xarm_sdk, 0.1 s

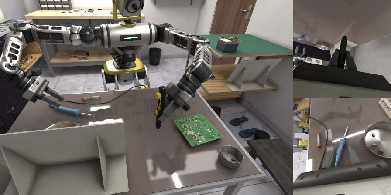R 348 -384 807, 11 70 -71, 99 -16 0, 38. L 611 -19 854, 13 -73 -67, 98 18 0, 21. Base. Camera 1020 -217 1242, -78 27 -57, 31 95 3
right.set_servo_cartesian([347.9, -384.3, 806.6, 180.0, -44.9, 80.8])
right.set_gripper_position(290)
left.set_servo_cartesian([611.4, -19.2, 854.3, -179.9, 48.0, 100.2])
left.set_gripper_position(166)
base.move(0.0, 0.0, 0.0)

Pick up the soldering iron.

right.set_servo_cartesian([347.7, -379.0, 801.6, 179.8, -44.5, 76.9])
left.set_servo_cartesian([611.2, -19.2, 854.8, -179.9, 48.0, 100.2])
left.set_gripper_position(0)
